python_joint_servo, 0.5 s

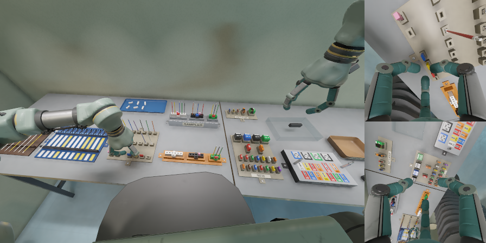R joints 138 70 -119 106 -117 128 9, 395 -426 289, 0 0 -100, -93 36 0, 58, tips 0 -37 146, 32 19 147, -32 18 147. L joints 85 48 -96 125 -130 101 40, 398 202 62, 0 0 -100, 99 -11 0, 22, tips 0 19 133, 17 -10 133, -16 -9 132. Torso joints 314. Base. Camera 103 -8 567, 67 -6 -74, -9 -100 0
right.servo_j([2.406, 1.223, -2.073, 1.847, -2.036, 2.232, 0.165])
right.gripper.move(0.058)
right.move_thumb(0.000, -0.037, 0.146)
right.move_index(0.032, 0.019, 0.147)
right.move_middle(-0.032, 0.018, 0.147)
left.servo_j([1.487, 0.830, -1.674, 2.179, -2.261, 1.769, 0.696])
left.gripper.move(0.022)
left.move_thumb(0.000, 0.019, 0.133)
left.move_index(0.017, -0.010, 0.133)
left.move_middle(-0.016, -0.009, 0.132)
torso.move(0.314)
base.move(0.000, 0.000, 0.000)

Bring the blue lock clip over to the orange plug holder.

right.move_middle(-0.031, 0.018, 0.146)
left.servo_j([1.460, 0.866, -1.702, 2.167, -2.282, 1.724, 0.623])
left.gripper.move(0.021)
left.move_thumb(0.000, 0.020, 0.133)
left.move_index(0.016, -0.009, 0.133)
